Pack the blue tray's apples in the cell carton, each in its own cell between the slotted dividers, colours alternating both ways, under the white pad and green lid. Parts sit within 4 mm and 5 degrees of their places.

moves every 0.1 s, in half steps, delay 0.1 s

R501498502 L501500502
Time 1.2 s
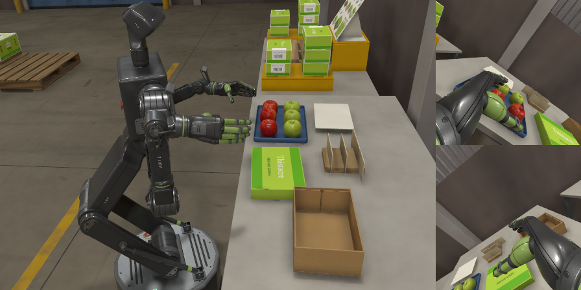C530 R504629512565529570575491434096t515488623i521606624m504606625r487607622l472604602e448693503 L519672660553521418415519450096t515512623i521394624m504394625r487393622l472396602e406699708

B503504498
B512512491
B522523483
B531533477
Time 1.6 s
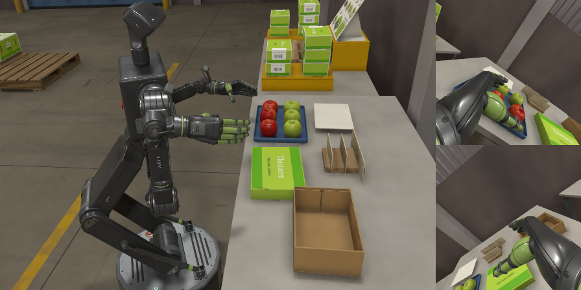C530 R503629513567528569573492433096t515488623i521606624m504606625r487607622l472604602e448693506 L521672661551522417414519452096t515512623i521394624m504394625r487393622l472396602e409699710

B536538474
B537538473
B533534475
B525527481
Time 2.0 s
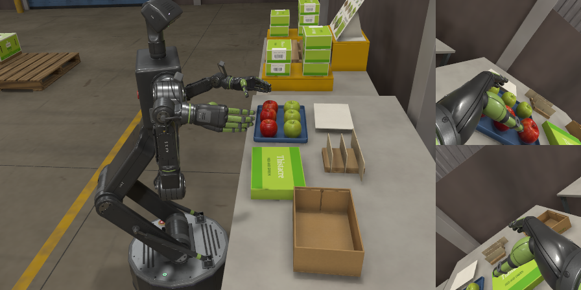C530 R509628529572529563568491427096t515488623i521606624m504606625r487607622l472604602e451693522 L538673674544521413411518459096t515512623i521394624m504394625r487393622l472396602e428699730

B514516489
hold
hold
hold
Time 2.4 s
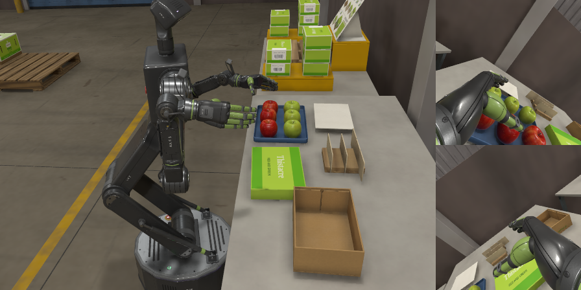C530 R510628533573529561566491425096t515488623i521606624m504606625r487607622l472604602e453693531 L543673677542521412409518462096t515512623i521394624m504394625r487393622l472396602e438699738

hold
hold
hold
hold
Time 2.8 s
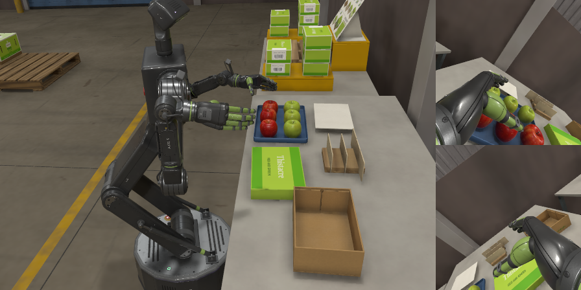C530 R510628532573529561566492425096t515488623i521606624m504606625r487607622l472604602e453693530 L543672676542521412410519462096t515512623i521394624m504394625r487393622l472396602e438699738

hold
hold
hold
hold
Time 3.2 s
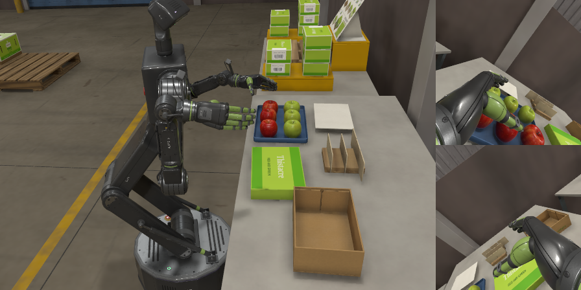C530 R510628532573529561566492425096t515488623i521606624m504606625r487607622l472604602e453693530 L543672676542521412410519462096t515512623i521394624m504394625r487393622l472396602e438699738

R505498503
R509498502500498500500
R515498502
R521498502500498500500e516500499
R528496502501496498500e523500501
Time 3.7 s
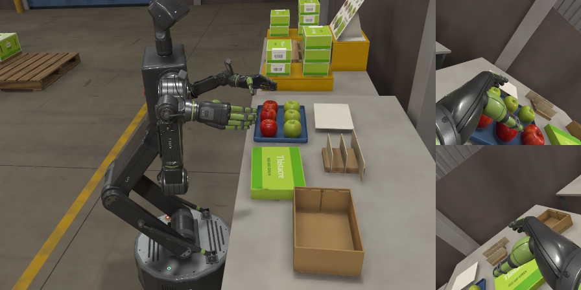C530 R512628532573529562567492426096t515488623i521606624m504606625r487607622l472604602e454693530 L543672677542521412410519462096t515512623i521394624m504394625r487393622l472396602e438699738

R536496502501494498500e523498499
R542496502500494500500e525496499
R548496506500494500500e529496500
R555498508498494499500e532496501
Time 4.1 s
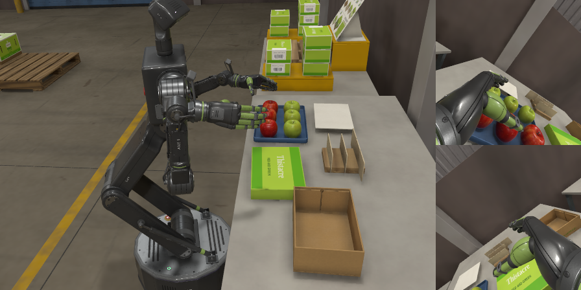C530 R519628532570528565570491429096t515488623i521606624m504606625r487607622l472604602e459692530 L543672677542521412410519462096t515512623i521394624m504394625r487393622l472396602e438699738

R562498511498492499500e535496500
R567498515498492501500e537492499
R570500518494494502500e538490501
R574500523492494502500e540488502
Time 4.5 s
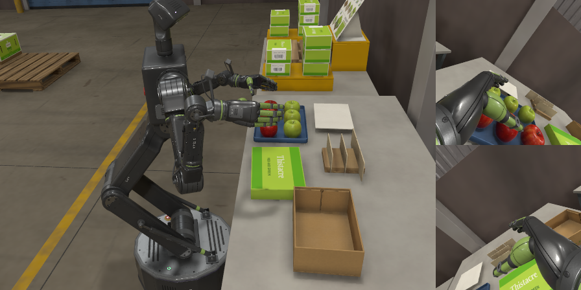C530 R532628534566529569574490433096t515488623i521606624m504606625r487607622l472604602e467691530 L543672676542521412410519462096t515512623i521394624m504394625r487393622l472396602e438699738

R578500531490492501500e542488502
R582502536490492501500e544486501
R583504540486494502500e545484503
R584506543482494503500e545482503
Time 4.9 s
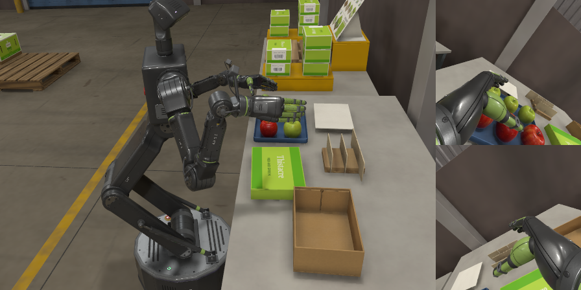C530 R549629541561535571578487439096t515488623i521606624m504606625r487607622l472604602e476688530 L543673676542521412410519462096t515512623i521394624m504394625r487393622l472396602e438699738

R582508548480494502500e542480502
R580512551478496503500e540480502
R577514554475496501500e541478504
R573514555473496502500
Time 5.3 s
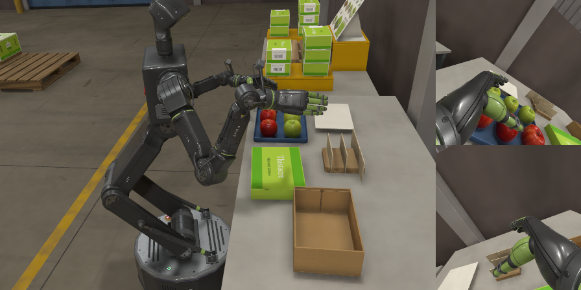C530 R568632550557547568581480445096t515488623i521606624m504606625r487607622l472604602e486683530 L543672677542521412410518461096t515512623i521394624m504394625r487393622l472396602e438699738

R569518554471496500500
R564520552468496499500
R561522548466498500500e530472501
R556524546466498498500e527470500
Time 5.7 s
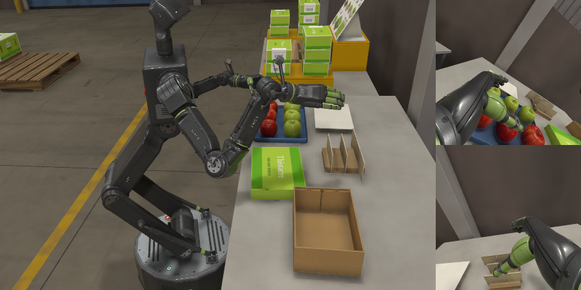C530 R583637562554562557584470454096t515488623i521606624m504606625r487607622l472604602e494678531 L543672677542521412410518461096t515512623i521394624m504394625r487393622l472396602e438700738

R550526541464498498500e525474501
R545526537464498498500e523474501
R541524531465498496500e521474500
R535524527465498496500e519476501
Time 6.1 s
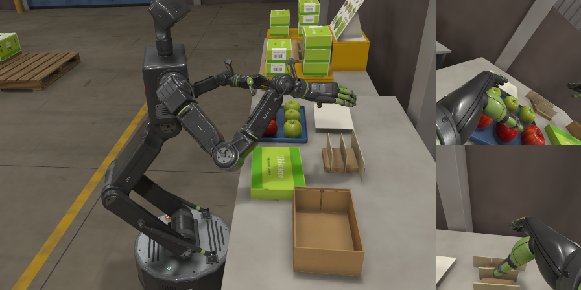C530 R595644570553575540584458466096t515488623i521606624m504606625r487607622l472604602e500671531 L543672677542521412410518461096t515512623i521394624m504394625r487393622l472396602e438699738

R531524520467498495500e517478501
R527522515469498495500e513478500
R522520512470498497500e513478500
R519518509472498498500e512478498
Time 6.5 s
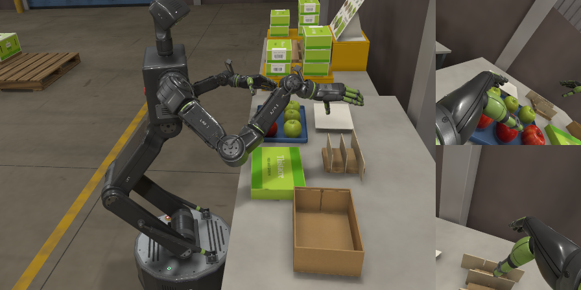C530 R603650573555581520583449479096t515488623i521606624m504606625r487607622l472604602e504666531 L543672677542521412410518461096t515512623i521394624m504394625r487393622l472396602e438699738

R519516507476500497500e510482499
R514512504478500496500e506488500
R511510501482498497500e506486500
R508508500485498498500e504490499
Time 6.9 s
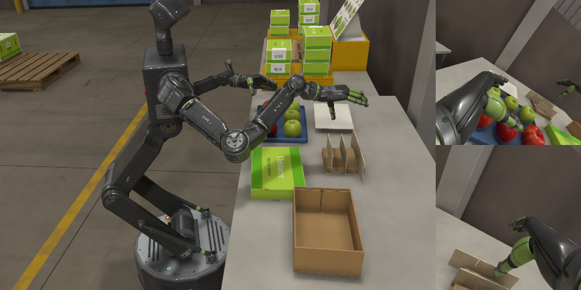C530 R608654574556582504582444490096t515488623i521606624m504606625r487607622l472604602e506662531 L543672677542521412410519462096t515512623i521394624m504394625r487393622l472396602e438699738

R504506501489500499500e504494501
R502502501493500498500
R500500500
hold
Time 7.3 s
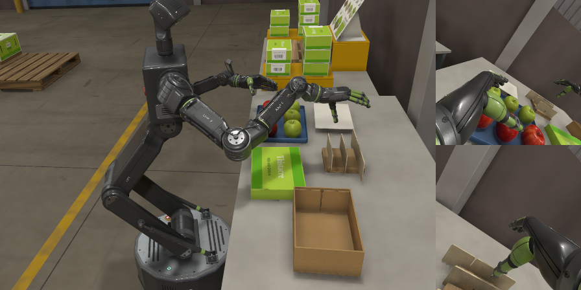C530 R610656574557582497582443496096t515488623i521606624m504606625r487607622l472604602e507660531 L543673677542521412410518462096t515512623i521394624m504394625r487393622l472396602e438699738

hold
R498496501
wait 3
R496496501
R496494501
hold
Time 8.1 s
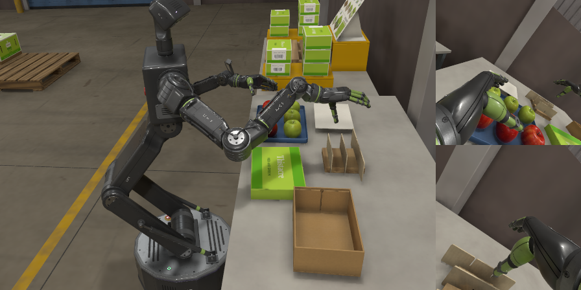C530 R610656574558582497582442496096t515488623i521606624m504606625r487607622l472604602e507660531 L543672677542521412410518462096t515512623i521394624m504394625r487393622l472396602e438699738

hold
hold
R508510500500500515500t500509501i500491501m500491500r500491500l500493504
R519520501501500531500t500512501i500488501m500488500r500488500l500491505
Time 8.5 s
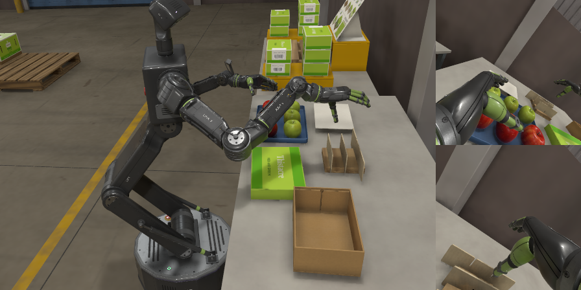C530 R610656574556583497583444496096t515488623i521605624m504606625r487606622l472604602e507660531 L543672677542521412410518462096t515512623i521394624m504394625r487393622l472396602e438699738

R522522504500498535500t500513501i500487501m500488500r500488500l501491504
R520522502500498534500t500512500i500489500m500488500r500488500l501490504
R519522501502500533500t500512500i500489500m500488500r500488500l500492503
R521522500502500535500t500512500i500490500m500488500r500488500l500483502
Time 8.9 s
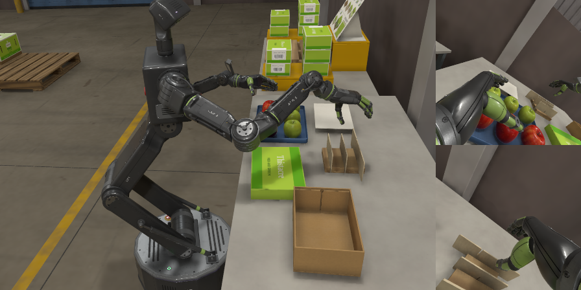C530 R614662573533595498594467496069t515505624i521588626m504590625r488590622l473592608e514656538 L544673677542521412410518462096t515512623i521394624m504394625r487393622l472396602e438699738

R521522502502500535500t500512500i500489500m500488500r500488500l500488500
R521524502502500533500t500511500i500488500m500488500r500488500l500491499
R518532503500498527500t500509500i500495500m500495500r500495500
R513540502500498521500t500502500i500495500m500495500r500495500l500496500
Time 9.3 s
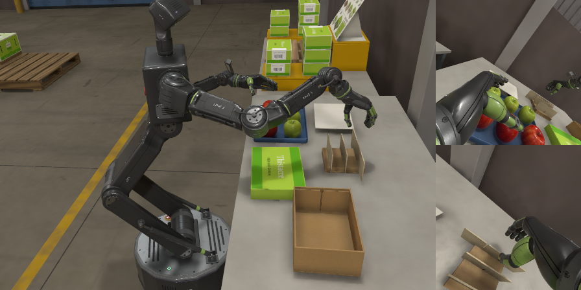C530 R619669573507600500600493495041t515519624i521574626m504575625r488575622l472577609e523649549 L543672677542521412410518461096t515512623i521394624m504394625r487393622l472396602e438699738

R506540498499500511500t500503500
R499538498t501508498i500493499m500496499
R498528499t500502500i500499500m500499500
R498516499
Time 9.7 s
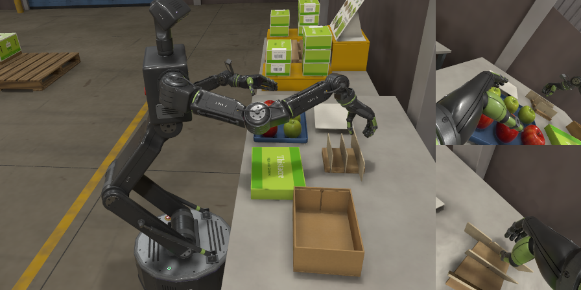C530 R620678573499600499600501496030t516525624i521569625m504571625r488571622l472574609e526649554 L543672677542521412410518462096t515512623i521394624m504394625r487393622l472396602e438699738

R498508501i500502500
hold
hold
hold
hold
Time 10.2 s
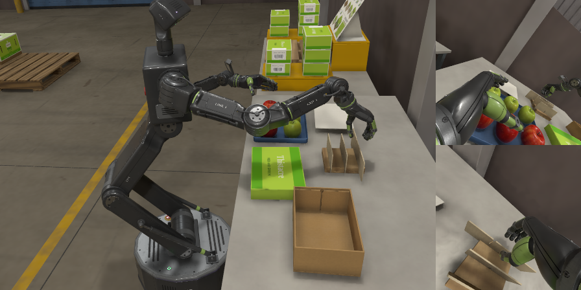C530 R620680573500600499600500496033t515523625i521571625m504571625r488571622l472574609e525651554 L543672677542521412410518462096t515512623i521394624m504394625r487393622l472396602e438699738

Re500508508
R498498501e504518520
Re503522524
R496500499e504520522
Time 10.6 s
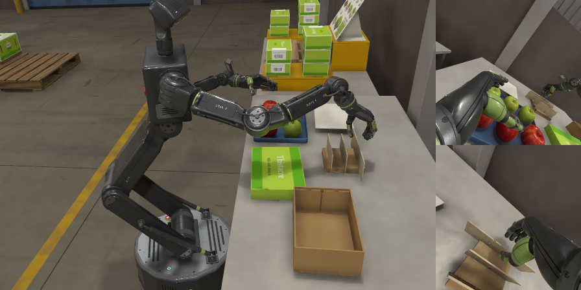C530 R620680573500600499600500496033t515523625i521571625m504571625r488571622l472574609e525653556 L543672677542521412410519462096t515512623i521394624m504394625r487393622l472396602e438699738

Re502518520
R498500499
R498498501500500500500
hold
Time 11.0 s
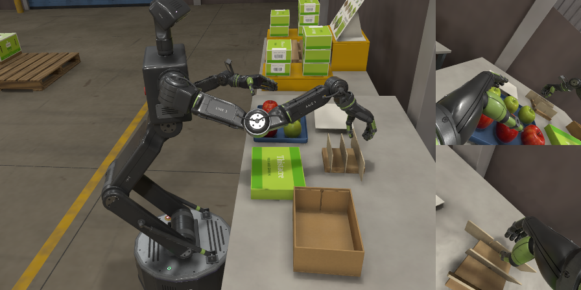C530 R620680573500600499600500496033t515523625i521571625m504571625r488571622l472574609e526656559 L543672677542521412410518462096t515512623i521394624m504394625r487393622l472396602e437699738

hold
R500516494502502499500t500504500i500497500m500496500r500496500l500496500
R502534487t500506500i500496500m500495500r500495500l500495500
R500542487i500496500m500495500r500495500l500495500
R499536496t500505500i500495500m500495500r500495500l500495500
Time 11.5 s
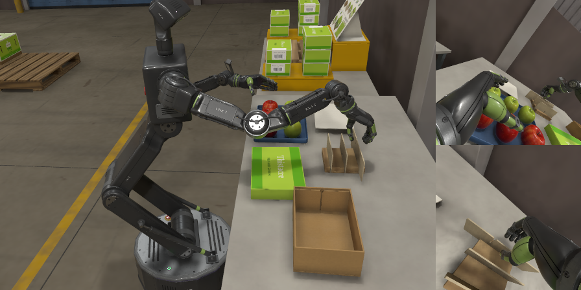C530 R620684572499600500600501495027t515526625i521568625m504568625r488568622l472570609e525658559 L543673677542521412410518462096t515512623i521394624m504394625r487393622l472396602e437699738

R496530499t500504500i500496500m500495500r500495500l500495500
R498518501t500504500i500495500m500495500r500495500l500495500
R498508501t500505500i500495500m500495500r500495500l500495500
Rt500505500i500495500m500495500r500495500l500495500
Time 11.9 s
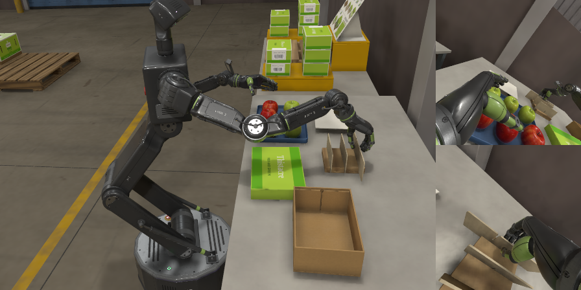C530 R620691571500600500600500495016t515532625i521563625m504562625r488562622l472564609e524661559 L543672677542521412410518462096t515512623i521394624m504394625r487393622l472396602e437699738

Rt500505500i500495500m500495500r500494500l500495500
Rt500505500i500495500m500494500r500494500l500495500
Rt500505500i500495500m500494500r500494500l500495500
Rt499505500i500495500m500495500l501495500
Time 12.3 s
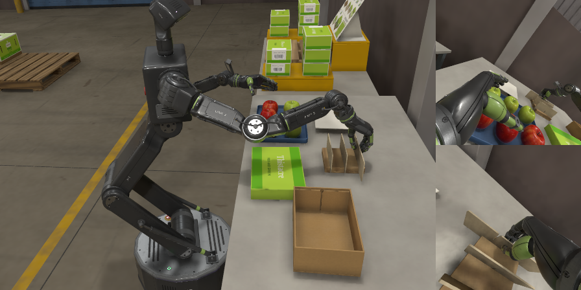C530 R620691572500600500600500495004t516537625i521557625m504556626r488555622l472558609e524661559 L543672677542521412410518462096t515512623i521394624m504394625r487393622l472396602e437699738

R498490499t500501500i500497500m500499500r500495500l501494500
R498482499t501512496i500495498m500497498
R498466501t502522490i499490495m500495496
R498450501t503529485i499487493m501493495r501495498
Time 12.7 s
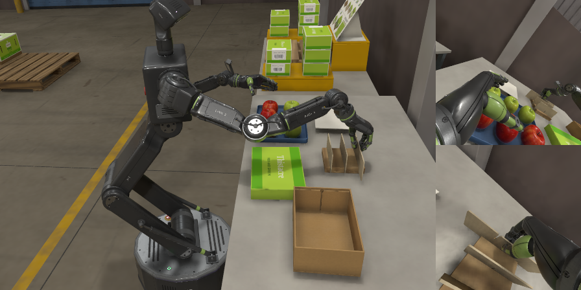C530 R620690571500600500600500495000t515539625i521554626m504553626r487551623l473551609e524661559 L543673677542521412410518462096t515512623i521394624m504394625r487393622l472396602e437699738

R498422501t503527487m501493496
R496402499i499484493m501492496r501494497l500499500
R493394492499500498500i498482493r501496498
R485402479499500496500m500492497
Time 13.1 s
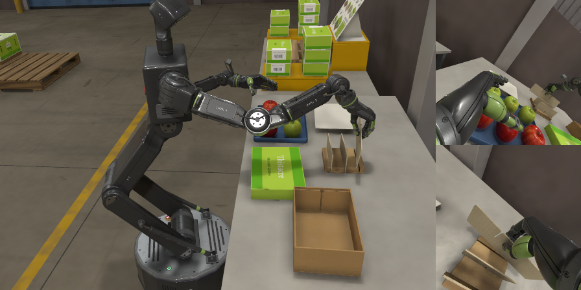C530 R620674571500600500600500495000t517542624i522555625m505552625r488549622l473550609e526653559 L543672677542521412410518462096t515512623i521394624m504394625r487393622l472396602e437699738

R470434449500498492500t501526488
R455468420500498487500
R446490404500500485500i502481492m500494497r499500500
R445496402499498484500
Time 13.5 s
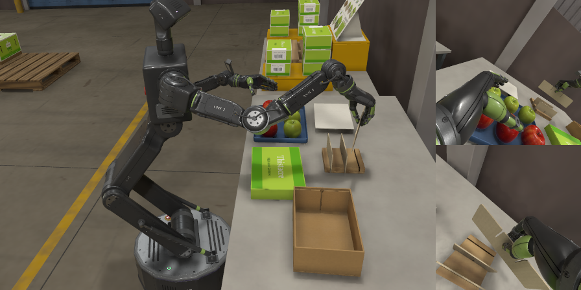C530 R615660561506600500600494495000t516542624i517556626m504551625r488546621l473550609e523651550 L543673677542521412410518462096t515512623i521394624m504394625r487393622l472396602e437699738

R446498404499498484500
R444496406502498485500
R444496406500498487500t501525488r501498499
R446498406499498490500
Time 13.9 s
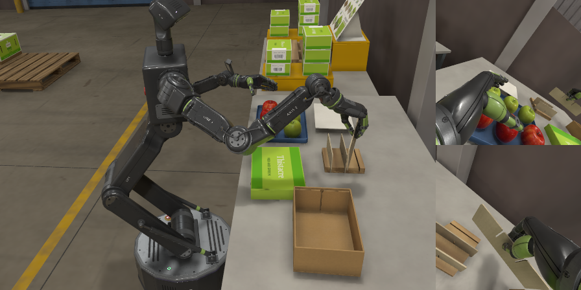C530 R603659539519598500598481497000t516542624i517556626m504551625r487547621l473550609e509660533 L543672677542521412410518462096t515512623i521394624m504394625r487393622l472396602e438699738

R447498407
R447498407
R449500407501498502500i503480491
R449500407501498504500
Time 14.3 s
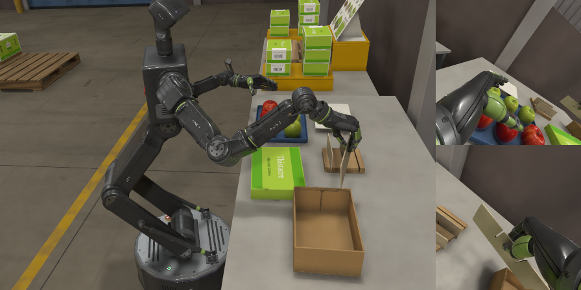C530 R592659518523597500597477498000t516542624i517556626m504551625r488546621l473550609e495660521 L543672676542521412410518462096t515512623i521394624m504394625r487393622l472396602e438699738

R449500409500498508500
R449500409499498511500
R449500409499498511500t499525488i500481492
R449502409500498513500
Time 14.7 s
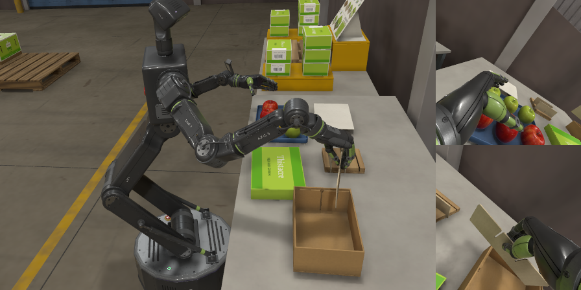C530 R581660497518598500598482500000t516542624i519555626m504551625r488547621l473550609e487655515 L543672676542521412410519462096t515512623i521394624m504394625r487393622l472396602e438699738

R450502411500498513500
R454504416499498511500i499483492m501494497
R467516441498500509500
R482524470
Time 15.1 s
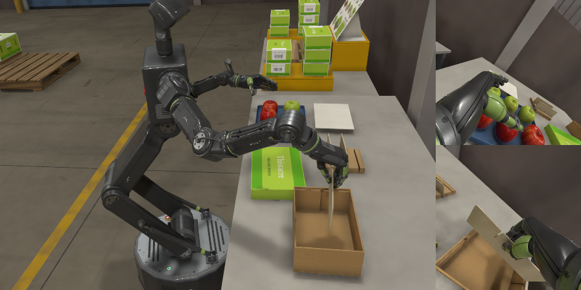C530 R569661477509600501600491501000t516542624i522555626m504551625r488548622l473550609e487648513 L543672676542521412410519462096t515512623i521394624m504394625r487393622l472396602e438699738

R493522492i496486494r501495497
R498514499
R499506502
Ri499483492r501497498
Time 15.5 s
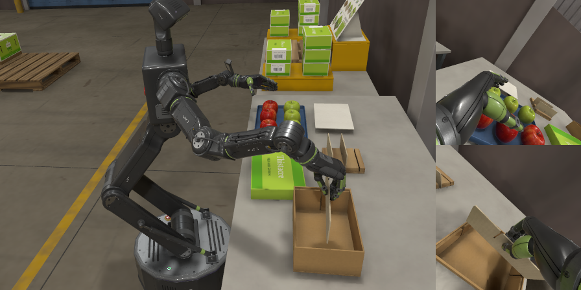C530 R567666472507600500600493501000t516541624i521555626m504551625r488548621l473550609e486648513 L543672676542521412410519462096t515512623i521394624m504394625r487393622l472396602e438699738

R499498502
hold
hold
Rt498526488i497485493
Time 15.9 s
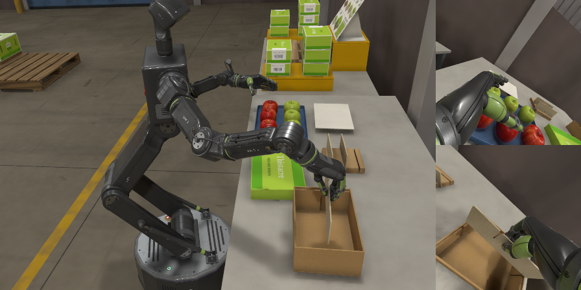C530 R567667472507600500600493501000t517541624i523554625m504551625r488549621l473550609e486648513 L543672676542521412410519462096t515512623i521394624m504394625r487393622l472396602e438699738

hold
hold
R499498504
Rt498525488i498483493m500494497
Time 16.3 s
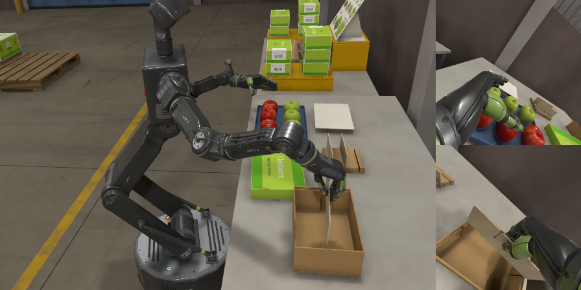C530 R567667472507600500600493501000t516541624i522555625m504552625r488548621l473550609e486648513 L543672676542521412410519462096t515512623i521394624m504394625r487393622l472396602e438699738

hold
hold
R493506504498492499500i500482492r500498499
R491516505496484499500
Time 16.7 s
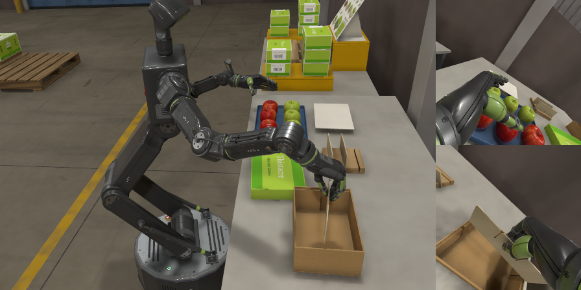C530 R567667472507600500600493501000t516542624i519555626m503551625r488548621l473550609e486648513 L543672676542521412410519462096t515512623i521394624m504394625r487393622l472396602e438699738

R492518502496490499500i502481491
R496516501i503480491
R497514503
R499514502
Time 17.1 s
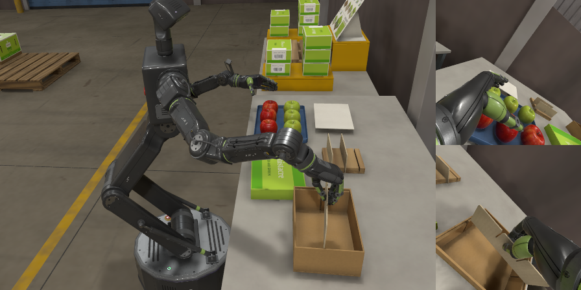C530 R566671473507600498599493508000t515542624i517555625m503551625r488547620l473550609e484650512 L543672676542521412410519462096t515512623i521394624m504394625r487393622l472396602e438699738

R499514502i498484493
R499516502i496486494m501495498r501496498
R499518502501498502500
R500518500i498485493
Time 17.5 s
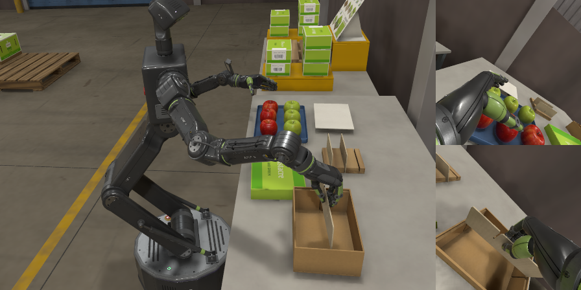C530 R566673473508600498599492508000t516541624i522554626m504552625r487549621l473550609e483652512 L543672677542521412410519462096t515512623i521394624m504394625r487393622l472396602e438699738

Ri500483492m501494497
hold
Ri496485493
Rt495526488i493488495m500496498r500498499
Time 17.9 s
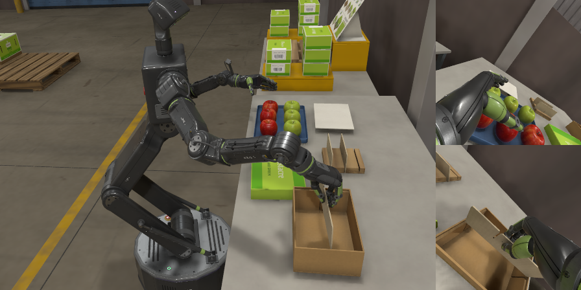C530 R566673472509600498599492508000t518540624i527553625m505551625r488548621l473550609e483651512 L543672677542521412410519462096t515512623i521394624m504394625r487393622l472396602e438699738

hold
R502508501t497525488i498484493m500494497r501496498
R502498499
R500492500
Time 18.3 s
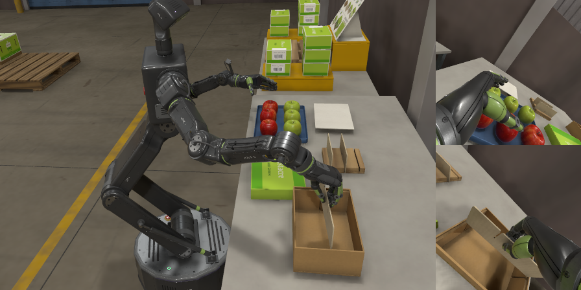C530 R566673473508600498599492508000t516542624i521555626m504553626r487550621l473550609e484651512 L543672677542521412410519462096t515512623i521394624m504394625r487393622l472396602e438699738

R499486502
R499484502
R499486502
hold
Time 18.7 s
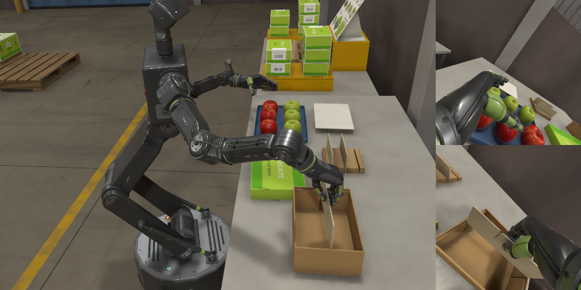C530 R566671473507600498599493508000t516542624i521555626m504552626r488549621l473550609e484650512 L543672676542521412410519462096t515512623i521394624m504394625r487393622l472396602e438699738

Rt498523489i498482492
R499498502
hold
R499496502i503480491
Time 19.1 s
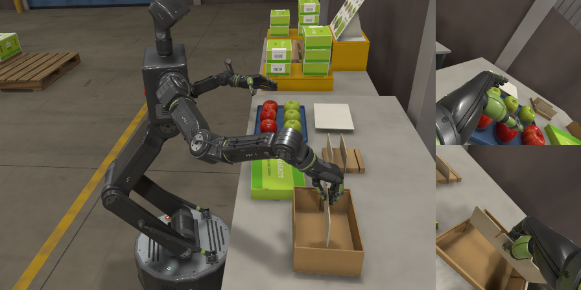C530 R566671473507600498599493508000t514542624i517555625m504552625r488548620l473550609e484650512 L543672676542521412410519462096t515512623i521394624m504394625r487393622l472396602e438699738

R499490502504500499500
R496486501510498497500
R497488503508498498500
R499492502504500501500
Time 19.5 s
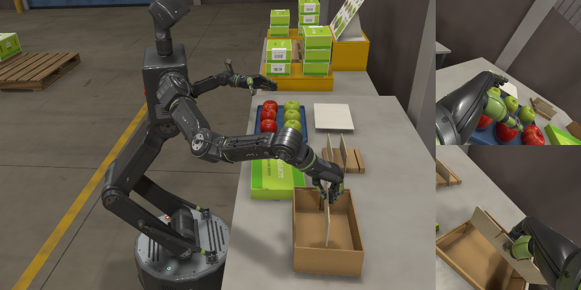C530 R566669473508600502599492509000t514542624i518555625m504552625r488548620l473550609e486649513 L543672677542521412410519462096t515512623i521394624m504394625r487393622l472396602e438699738

hold
hold
hold
hold
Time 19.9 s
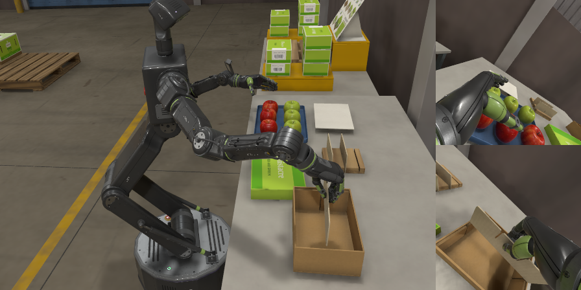C530 R566669473508600504599492508000t514542624i518555625m504552625r488548620l473550609e487648513 L543672676542521412410519462096t515512623i521394624m504394625r487393622l472396602e438699738

R497504503499494498500t500524489r500498499
R497512505497490497500
R497514505
R497512503
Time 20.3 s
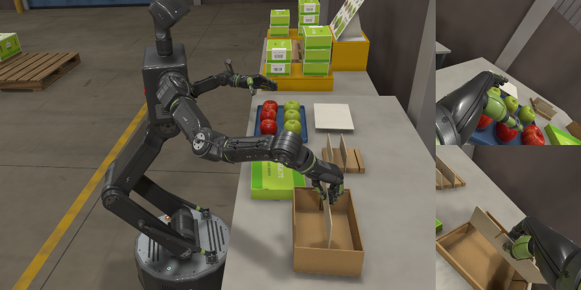C530 R566671473509600503599491513000t514542624i518555625m504552625r488548620l473550609e486649513 L543672676542521412410519462096t515512623i521394624m504394625r487393622l472396602e438699738

R499512502
R499512502
R498512501
R498510501
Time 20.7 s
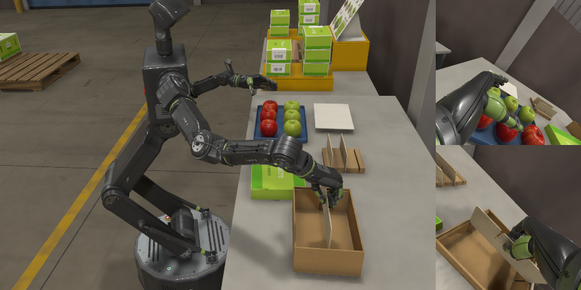C530 R566674473509600503599491513000t514542624i518555625m504552625r488548620l473550609e485651513 L543672676542521412410519462096t515512623i521394624m504394625r487393622l472396602e438699738

R499506502
hold
hold
R499508502
